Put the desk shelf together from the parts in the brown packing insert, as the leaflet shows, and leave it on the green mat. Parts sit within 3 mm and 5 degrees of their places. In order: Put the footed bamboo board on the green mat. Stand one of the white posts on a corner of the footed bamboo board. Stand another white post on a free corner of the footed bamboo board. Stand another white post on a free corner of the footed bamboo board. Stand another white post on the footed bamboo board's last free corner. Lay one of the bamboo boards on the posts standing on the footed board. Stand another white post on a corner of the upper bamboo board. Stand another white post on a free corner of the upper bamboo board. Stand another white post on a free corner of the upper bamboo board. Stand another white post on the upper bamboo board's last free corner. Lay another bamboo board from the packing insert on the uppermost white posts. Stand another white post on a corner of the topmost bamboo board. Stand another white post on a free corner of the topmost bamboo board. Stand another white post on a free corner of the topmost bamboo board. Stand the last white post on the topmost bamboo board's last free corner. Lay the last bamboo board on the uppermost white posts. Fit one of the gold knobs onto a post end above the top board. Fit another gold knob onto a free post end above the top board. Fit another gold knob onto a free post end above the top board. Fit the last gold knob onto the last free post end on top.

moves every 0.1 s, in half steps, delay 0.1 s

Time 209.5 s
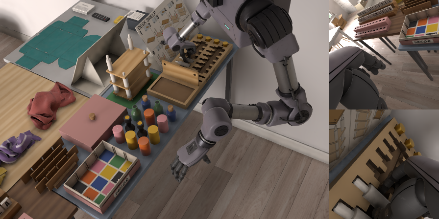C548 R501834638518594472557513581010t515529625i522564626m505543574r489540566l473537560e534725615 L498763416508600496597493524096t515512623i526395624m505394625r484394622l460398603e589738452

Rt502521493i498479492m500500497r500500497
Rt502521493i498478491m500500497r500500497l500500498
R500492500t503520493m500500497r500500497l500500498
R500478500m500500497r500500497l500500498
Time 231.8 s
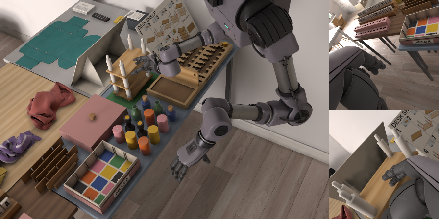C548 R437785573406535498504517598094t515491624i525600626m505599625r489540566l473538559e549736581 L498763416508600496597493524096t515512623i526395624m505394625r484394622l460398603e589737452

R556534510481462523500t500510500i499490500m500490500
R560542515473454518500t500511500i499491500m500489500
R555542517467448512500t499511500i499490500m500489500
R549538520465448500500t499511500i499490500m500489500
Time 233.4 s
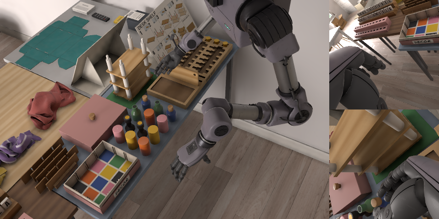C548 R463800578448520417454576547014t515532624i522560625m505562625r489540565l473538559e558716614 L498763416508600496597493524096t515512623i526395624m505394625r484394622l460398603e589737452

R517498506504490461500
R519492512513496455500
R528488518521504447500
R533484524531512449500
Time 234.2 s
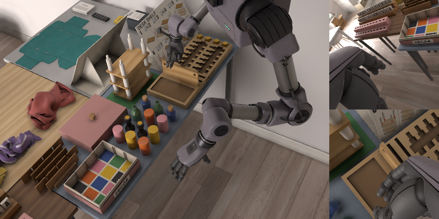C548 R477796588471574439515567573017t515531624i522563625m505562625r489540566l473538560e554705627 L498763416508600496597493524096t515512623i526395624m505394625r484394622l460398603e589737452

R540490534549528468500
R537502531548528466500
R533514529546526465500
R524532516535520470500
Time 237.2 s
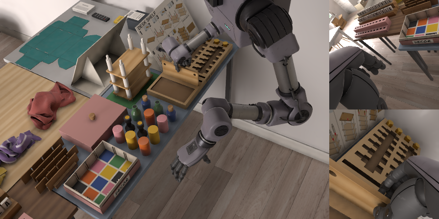C548 R489816601493599488553514583017t515531624i522563625m505562625r489540566l473538560e552730595 L498763416508600496597493524096t515512623i526395624m505394625r484394622l460398603e589737452

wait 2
Ri500499500m500499500
Rt500503500i500495500m500496500
Rm500495500
Rt500503501i499495500m500495500
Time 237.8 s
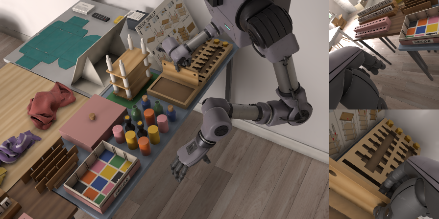C548 R489816601493599488553514583013t515532624i522560625m505560625r489540566l473538560e552730595 L498763416508600496597493524096t515512623i526395624m505394625r484394622l460398603e589737452

Rt500503501i499495500m500495500
Rt500502500i499494500m500495500
Rt500505498i500498499m500498499
Rt502519493i499492496m500493496r500500498l500500498
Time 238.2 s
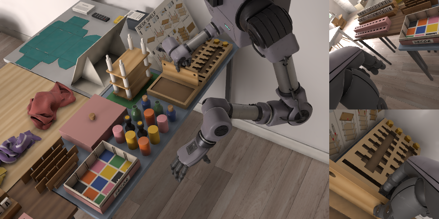C548 R489816601493599488553514583008t515533625i521555626m505555626r489540566l473538560e552730595 L498763416508600496597493524096t515512623i526395624m505394625r484394622l460398603e589737452

Rt504531486i499487493m500488492r500500497
Rt505535483i499483492m500485491r500500497l500500497
Rt505533484r500500497
Rr500500497l500500498
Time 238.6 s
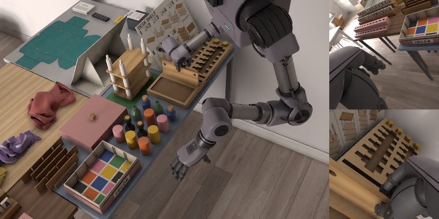C548 R490816601493599488553513584004t515536624i521555625m505555625r489540563l473538557e552730595 L498763416508600496597493524096t515512623i526395624m505394625r484394622l460398603e589737452

R499498499m500485492r500500497l500500498
R499486499r500500497l500500498
R500468500
R501456501r500501497l500501498
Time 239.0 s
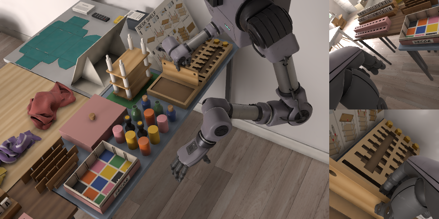C548 R489814600493599488553513584004t515536624i521555625m505555625r489540560l473538555e553730595 L498763416508600496597493524096t515512623i526395624m505394625r484394622l460398603e589737452

R500450500
R496450496491500505500
R489450488480498514500i499482492r500501499l500501498
R484466480464496523500
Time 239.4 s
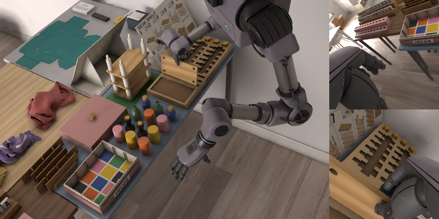C548 R489805600491599486553516583004t515536624i521556625m505555625r488541557l473539553e555726601 L498763416508600496597493524096t515512623i526395624m505394625r484394622l460398603e589737452

R477488467451496530500
R473500460441498531500
R472502458438500528500
R470500459438502528500
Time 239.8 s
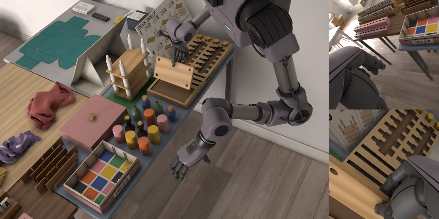C548 R483800591471582450543557570004t515537624i521556625m505555625r488542557l472540551e556713619 L498763416508600496597493524096t515512623i526395624m505394625r484394622l460398603e589737452

R471498461438502531500
R474492467442506535500
R475486471445510538500
R478478474452516542500
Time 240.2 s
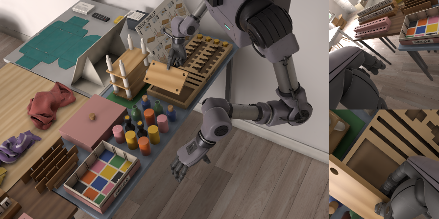C548 R476798581453544423526590536004t515537624i521556625m505555625r488542557l472540551e552702630 L498763416508600496597493524096t515512623i526395624m505394625r484394622l460398603e589737452

R479470478460522545500
R479466489470530544500
R474464502480536538500
R472464505486538532500e520508484
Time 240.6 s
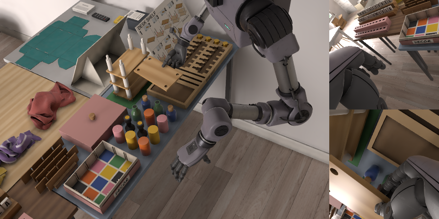C548 R470790577431505428499600509004t515537624i521556625m505555625r488542557l472540551e555701629 L498763416508600496597493524096t515512623i526395624m505394625r484394622l460398603e589737452

R469462508488538528500e515508486
R467460512491540522500e507506496
R467456515494544520500
R457448516495552518500
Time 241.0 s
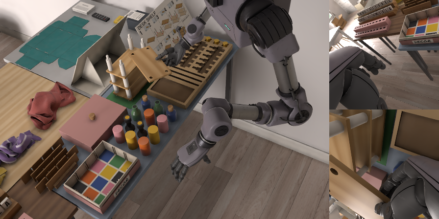C548 R463780581414485452481598505004t515537624i521556625m505555625r488542557l472540551e558702627 L498763416508600496597493524096t515512623i526395624m505394625r484394622l460398603e589738452

R450446514495558513500
R444448517496562507500
R439450519496566501500
R436454519493564496500
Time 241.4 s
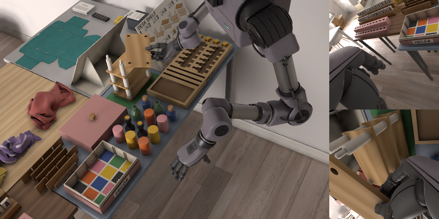C548 R451768586403477494476596512004t515537624i521556625m505555625r488542557l472540551e555707625 L498763416508600496597493524096t515512623i526395624m505394625r484394622l460398603e589737452

R434460518490562490500
R430468516489562486500
R437486512491554484500
R456512509492536488500
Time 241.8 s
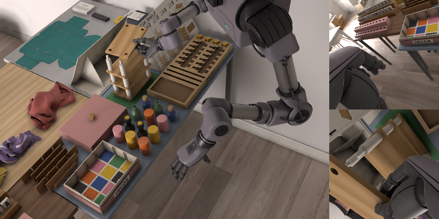C548 R438761592409487540492599513004t515537624i521556625m505555625r488542557l472540551e541719620 L498763416508600495597493524096t515512623i526395624m505394625r484394622l460398603e589738452

R477534505495520494500
R491540503
R497532500500502500500
R500516500
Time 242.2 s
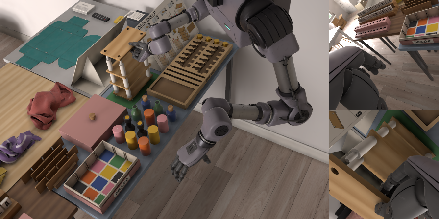C548 R433768593415493552498599511004t515537624i521556625m505555625r488542557l472540551e533727612 L498763416508600495597493524096t515512623i526395624m505394625r484394622l460398603e589738452

hold
hold
R499500501
hold
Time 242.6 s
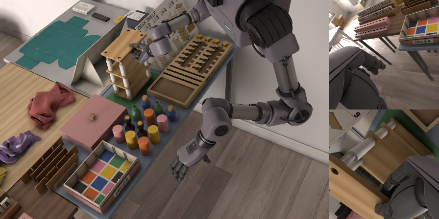C548 R433770593415493552498599511004t515537624i521556625m505555625r488542557l472540551e534728610 L498763416508600496597493524096t515512623i526395624m505394625r484394622l460398603e589737452

R500500500
R500504500499498501500
R501508501496498501500
R503508503494498503500
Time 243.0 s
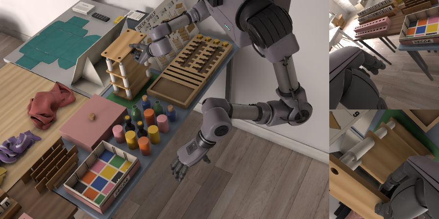C548 R433771593414493551498599510004t515537624i521556625m505555625r488542557l472540551e534728611 L498763416508600496597493524096t515512623i526395624m505394625r484394622l460398603e589737452

R501508501494498503500
R500510500
R500510500500498500500
R500508500
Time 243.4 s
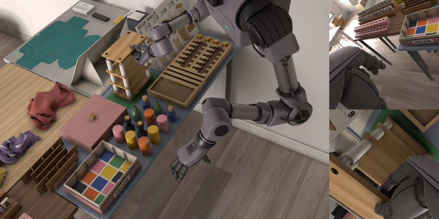C548 R433773594414494551497600507004t515537624i521556625m505555625r488542557l472540551e534727612 L498763416508600496597493524096t515512623i526395624m505394625r484394622l460398603e589737452

R500508500
R500510500
R500510500
R500510500
